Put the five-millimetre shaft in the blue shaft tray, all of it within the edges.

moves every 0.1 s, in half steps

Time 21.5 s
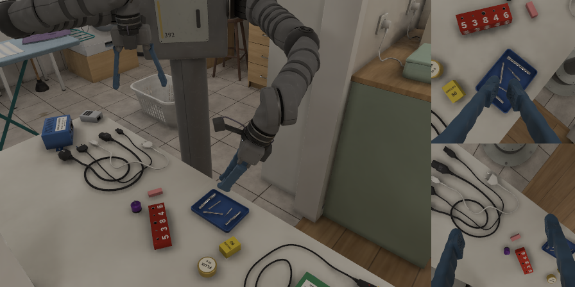C535 R441605471500600500600500506124e360557482 L500642403456589508518500598013e557580476

hold
hold
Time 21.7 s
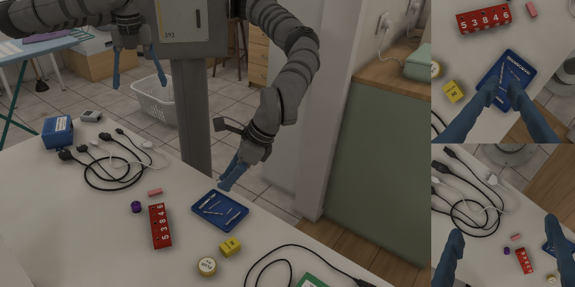C535 R441605471500600500600500506124e360557482 L500642403456589508518500598013e557580476

hold
hold
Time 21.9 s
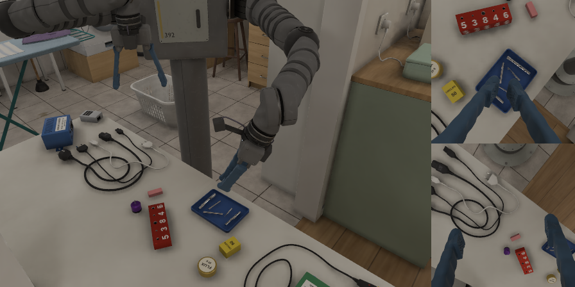C535 R441605471500600500600500506124e360557482 L500642403456589508518500598013e557580476

hold
hold
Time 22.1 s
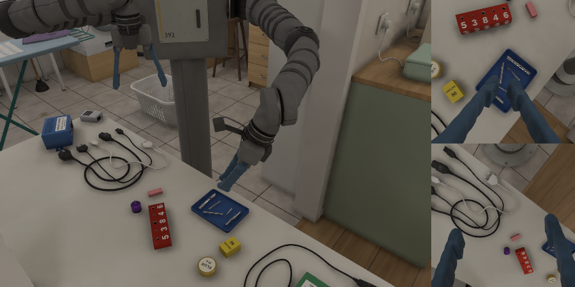C535 R441605471500600500600500506124e360557482 L500642403456589508518500598013e557580476

done
